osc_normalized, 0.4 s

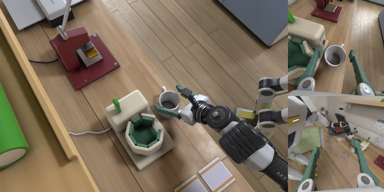R 446 -119 400, -10 95 -29, 95 18 26, 124. L 692 291 106, 62 -45 -65, -58 -81 0, 100. Camera 715 630 869, 9 -40 -91, -98 -19 -1

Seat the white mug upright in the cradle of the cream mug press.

[0.000, 0.000, 0.000, 0.000, 0.000, 0.000, -1.00, 0.009, 0.010, 0.022, 0.036, 0.042, 0.290, -0.61]
